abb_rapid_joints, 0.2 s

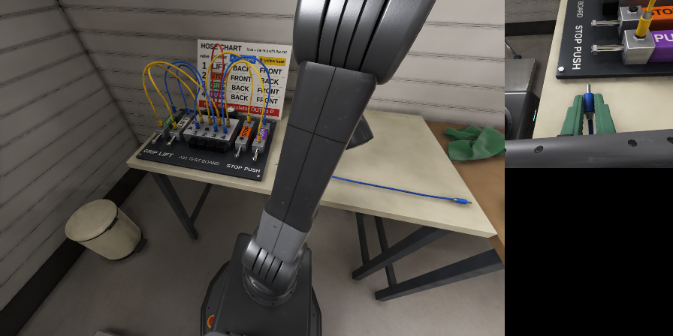R joints 19 19 105 44 83 51, 356 11 45, -5 75 -66, 100 6 0, 13. Torso joints 287. Base. Head 13 48. Camera -92 17 506, 65 15 -74, 23 -97 0
MoveAbsJ [19.2,18.8,104.5,44.3,83.1,51.1], vmax, fine, tool0;
g_MoveTo 13.3;
Set_torso [286.7];
Set_base [0.0,0.0,0.0];
Set_head [13.1,48.0];

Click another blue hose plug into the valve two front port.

MoveAbsJ [12.6,12.9,105.1,42.1,85.8,54.8], vmax, fine, tool0;
g_MoveTo 0.5;
Set_base [-0.2,-0.1,0.0];
